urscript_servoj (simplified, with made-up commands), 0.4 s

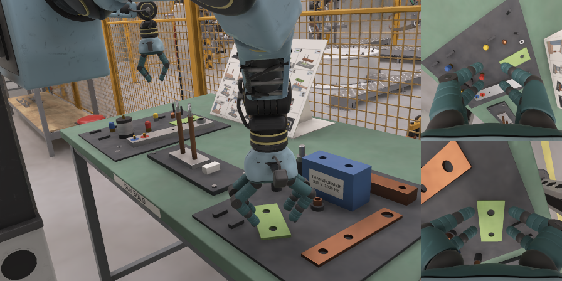R joints 35 94 -80 131 -120 55 79, 266 -351 27, 0 0 -100, -85 53 0, 49, tips 19 -33 116, 19 33 116, -19 33 116, -19 -32 116. L joints 86 75 -94 94 -92 82 -12, 464 427 165, 0 0 -100, 86 -50 0, 27, tips 19 22 131, 19 -22 131, -19 -22 131, -19 22 131. Torso joints 803. Base. Camera -129 -778 381, 52 79 -33, 81 -58 -9
right: servoj([0.6155, 1.6392, -1.3899, 2.2836, -2.0968, 0.9686, 1.3726])
right: rq_move(143)
right: set_thumb([0.019, -0.033, 0.116])
right: set_index([0.019, 0.033, 0.116])
right: set_middle([-0.019, 0.033, 0.116])
right: set_ring([-0.019, -0.032, 0.116])
left: servoj([1.4998, 1.3147, -1.6331, 1.6332, -1.6012, 1.4382, -0.2061])
left: rq_move(192)
left: set_thumb([0.019, 0.022, 0.131])
left: set_index([0.019, -0.022, 0.131])
left: set_middle([-0.019, -0.022, 0.131])
left: set_ring([-0.019, 0.022, 0.131])
set_torso([0.803])
set_base([0.000, 0.000, 0.0000])

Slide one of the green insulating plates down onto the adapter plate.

right: servoj([0.5838, 1.5678, -1.4126, 2.2086, -2.1498, 0.9361, 1.3909])
right: rq_move(144)
right: set_middle([-0.019, 0.032, 0.116])
left: servoj([1.4987, 1.3117, -1.6333, 1.6312, -1.6014, 1.4369, -0.2049])
